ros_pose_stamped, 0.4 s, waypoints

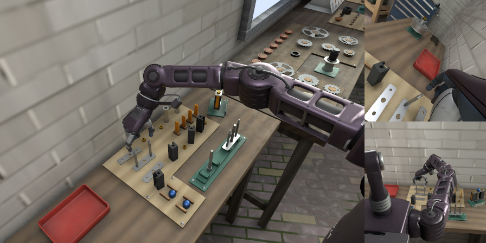R 619 -35 968, 0 0 -100, 8 100 0, 46, tips 12 -1 102, 12 79 103, 5 37 62, -8 34 55, -18 33 50. Base. Camera 223 276 1536, 44 -56 -70, -79 -62 1
pose: {position: {x: 0.6193, y: -0.0354, z: 0.9680}, orientation: {x: -0.039, y: -0.999, z: 0.001, w: 0.002}}
gripper: {position: 0.0462}
thumb: {thumb_x: 0.0124, thumb_y: -0.0007, thumb_z: 0.1024}
index: {index_x: 0.0123, index_y: 0.0793, index_z: 0.1026}
middle: {middle_x: 0.0051, middle_y: 0.0368, middle_z: 0.0621}
ring: {ring_x: -0.0081, ring_y: 0.0339, ring_z: 0.0552}
little: {little_x: -0.0181, little_y: 0.0327, little_z: 0.0500}
base: {forward: 0.0000, left: 0.0000, turn_left: 0.000}

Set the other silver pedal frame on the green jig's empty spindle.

pose: {position: {x: 0.6195, y: -0.0364, z: 0.9308}, orientation: {x: -0.039, y: -0.999, z: 0.001, w: 0.000}}
gripper: {position: 0.0458}
middle: {middle_x: 0.0051, middle_y: 0.0369, middle_z: 0.0622}
ring: {ring_x: -0.0082, ring_y: 0.0341, ring_z: 0.0552}
little: {little_x: -0.0175, little_y: 0.0326, little_z: 0.0496}
base: {forward: 0.0000, left: -0.0001, turn_left: 0.000}
